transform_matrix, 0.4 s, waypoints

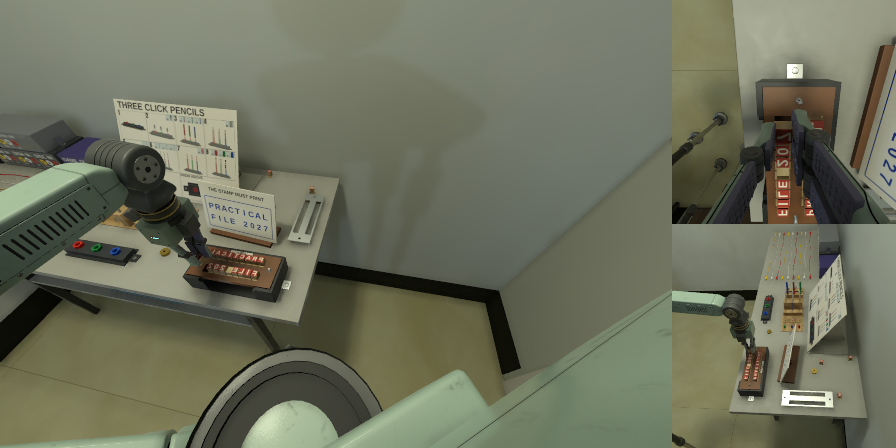R 637 133 890, 3 2 -100, 82 -57 1, 15. Base. Camera 228 -32 1345, 61 -27 -75, -41 -91 0
matrix: 0.571 0.821 0.028 0.637 0.821 -0.571 0.016 0.133 0.029 0.014 -0.999 0.890; gripper: 0.015
base: 0.000 0.000 0.000

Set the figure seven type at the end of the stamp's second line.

matrix: 0.561 0.825 0.063 0.637 0.826 -0.564 0.030 0.132 0.060 0.035 -0.998 0.879; gripper: 0.000
